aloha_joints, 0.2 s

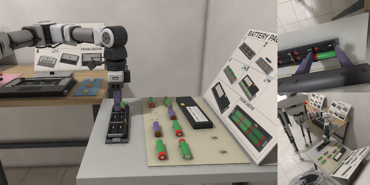R joints -81 92 88 120 87 90 137, 633 151 36, 0 0 -100, -7 100 0, 64. Torso joints 613. Camera 739 -548 340, -5 93 -35, 100 4 -2
[-1.416, 1.609, 1.541, 2.094, 1.522, 1.577, 2.397, 0.58, 0.613]

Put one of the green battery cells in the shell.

[-1.416, 1.604, 1.551, 2.095, 1.532, 1.570, 2.397, 0.71, 0.613]
